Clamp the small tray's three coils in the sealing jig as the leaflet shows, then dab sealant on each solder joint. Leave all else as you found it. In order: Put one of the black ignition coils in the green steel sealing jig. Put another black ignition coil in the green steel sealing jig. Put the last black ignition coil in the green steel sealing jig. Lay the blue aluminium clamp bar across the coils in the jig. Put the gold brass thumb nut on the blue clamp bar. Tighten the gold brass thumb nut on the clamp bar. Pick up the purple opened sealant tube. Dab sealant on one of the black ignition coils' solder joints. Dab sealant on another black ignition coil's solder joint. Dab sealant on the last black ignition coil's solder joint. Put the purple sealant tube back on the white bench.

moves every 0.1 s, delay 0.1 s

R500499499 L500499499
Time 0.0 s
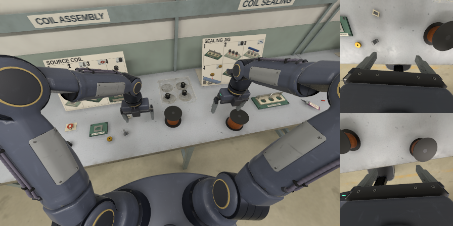C555 R560635349500600500599500513110e571535283 L459647344500600500599500512110e429540290 E493555

E490498
E465492
L499500499 E432485
E400478
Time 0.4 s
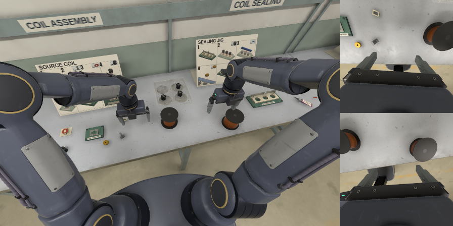C555 R555635351500600500599500517110e568536285 L455647343500600500599500516110e426541287 E488554

E382474
E382474
E400478
E433485
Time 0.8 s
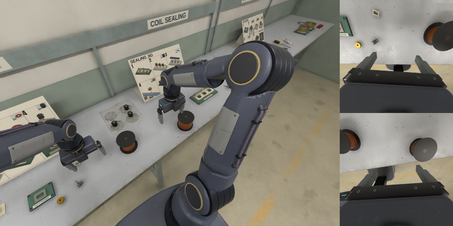C548 R503636367500600500582500558110e543536314 L416648316501600500582500557110e414541254 E461548

hold
hold
hold
hold
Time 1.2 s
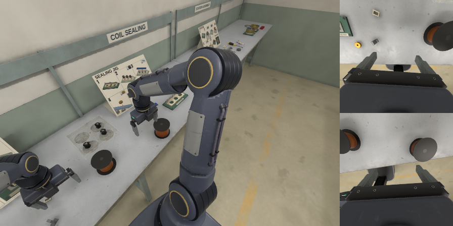C546 R466639361500600500566500576110e518540319 L394652291501600500566500575110e407545230 E451546

hold
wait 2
B501497500
B502491499
B504482497
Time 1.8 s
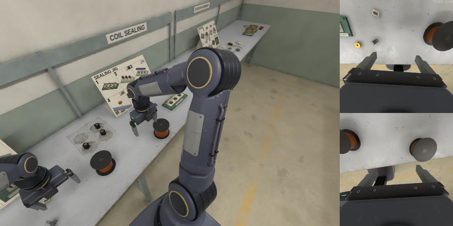C545 R466639362500600500565500576110e518540319 L394652291501600500566499576110e407545230 E451546

B507474495
B509467495
B510460494
B512452492
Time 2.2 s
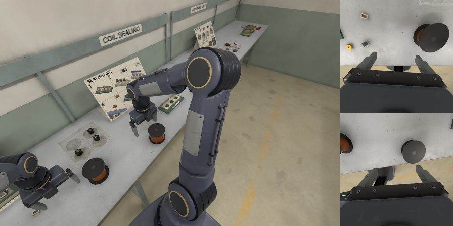C546 R473639364500600500566500575110e523540320 L400652294501600500566499575110e412545231 E451546

R502500500 B513447491
B514442491
B515437490
B517434489
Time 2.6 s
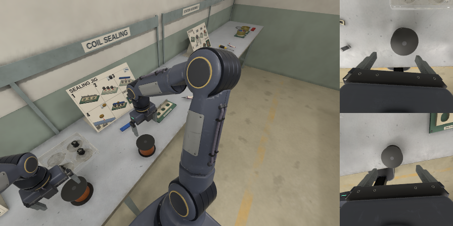C546 R475637361500600500566500575110e525537316 L402649292501600500566499575110e414542228 E451546

B517431489
B517431489
B517430489
B517431489
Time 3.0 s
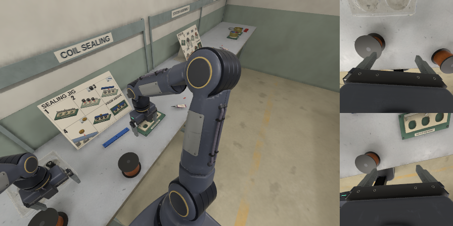C545 R469636368500600500567500574110e518536322 L395648300500600500568500574110e405541235 E451546

B518430489
B517432489
B516436490
B515440491
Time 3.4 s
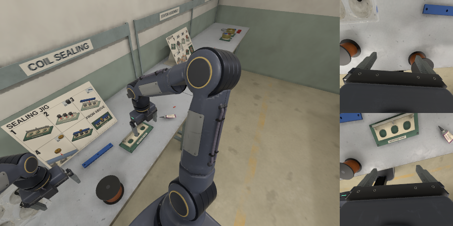C546 R474644366500600500566500575110e523544320 L401656296501600500566500575110e412549232 E451546

B513447491
B512453492
B511457493
B509464495
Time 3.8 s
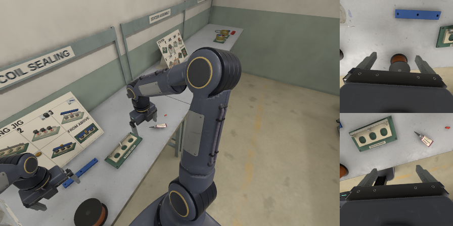C546 R469638359500600500566500575110e521538317 L397650289500600500566500575110e410543229 E451546

B507472496
B505479497
B503488498
hold
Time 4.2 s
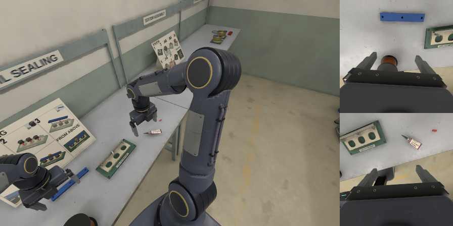C547 R469643358500600500566500575110e521543315 L397655288500600500566500575110e409548226 E451546

hold
hold
hold
hold
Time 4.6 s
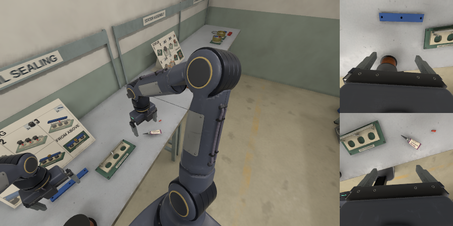C547 R469642358500600500566500575110e521543316 L397655288501600500566500575110e410548227 E451546

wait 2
E504500
E522502
E553503
E587505
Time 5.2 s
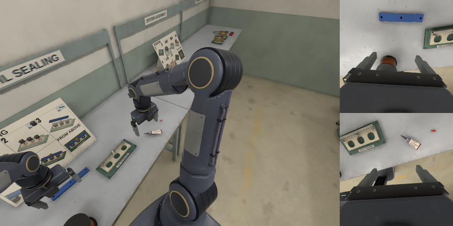C547 R470643358500600500566500575110e522543315 L397655289501600500567500574110e410548228 E453546

E615507
E629508
E628508
E609507
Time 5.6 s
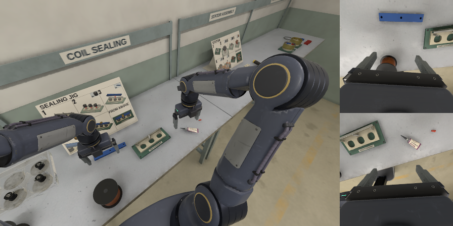C547 R522638365500600500588500547110e555538307 L429650325501600500589500546110e420543264 E472547

E577505
hold
hold
hold
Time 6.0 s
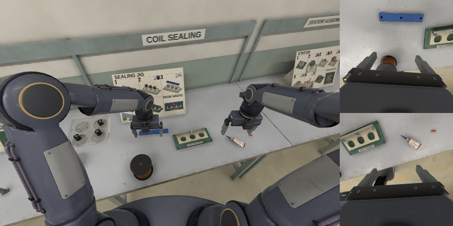C549 R574636341500600500600500504110e578537275 L473649346500600500600500504110e438542294 E499549

hold
hold
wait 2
L490501501500496500500
L479503503500492500494
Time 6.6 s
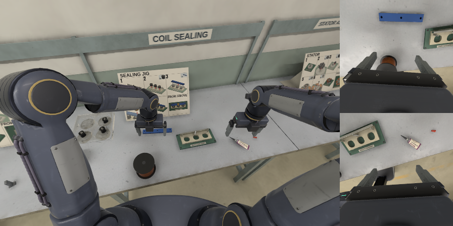C549 R578636338500600500600500501110e580537272 L477649347500600500600500500110e440542297 E500549

L468504506500488500500
L461504508500485500489
L457504509500483500500
L457505509500483500496
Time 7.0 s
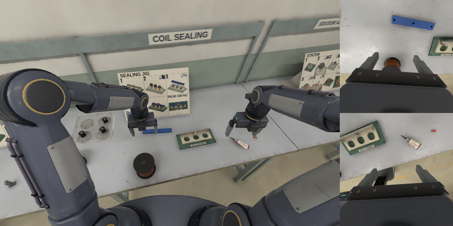C549 R578636338500600500600500501110e580537272 L465650349500600499599500516099e436542296 E500549

L459505509501484500500
L459505509501483500496
L460504509500483500500
L460504509500484500496
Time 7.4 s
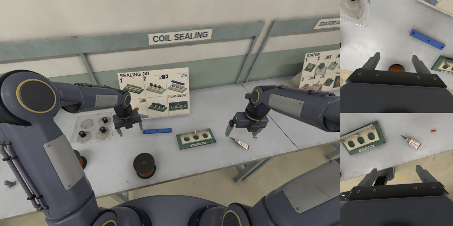C549 R578636338500600500600500501110e580537272 L447653353501600500591499541091e431543296 E500549

L458504509500484500500
L458503509500484500496
L458504509500483501500
L458504509501483501496
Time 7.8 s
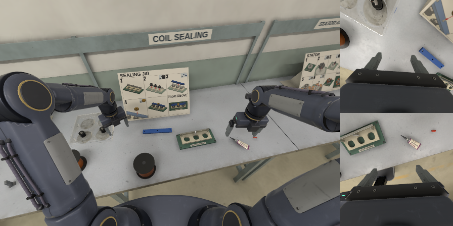C549 R578636338500600500600500501110e580537272 L430654357501600500579499561083e426545297 E500549

L458505509501483500500
L458505509500484500496
L458505509500484500500
L459505509500484500496
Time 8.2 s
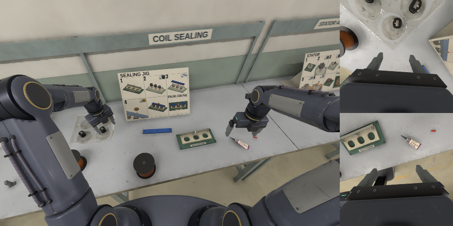C549 R578636338500600500600500501110e580537272 L414656361501600500564499577075e422549301 E500549

L463505507500485500500
L469504506500487500500
L477502504501490501500
L483500503501493501500
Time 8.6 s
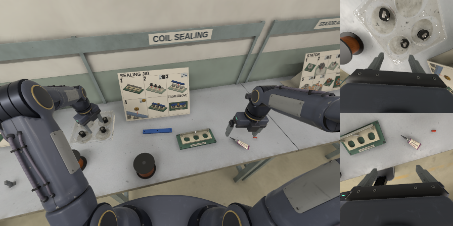C549 R578636338500600500600500501110e580537272 L396659365501600500543500590071e417555304 E500549

L491499501
L497499500500499500503
hold
hold
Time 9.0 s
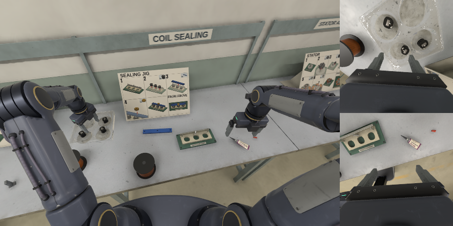C549 R578636338500600500600500501110e580537272 L392659366500600500537499593071e416556305 E500549

hold
L501500499500500500496
hold
hold
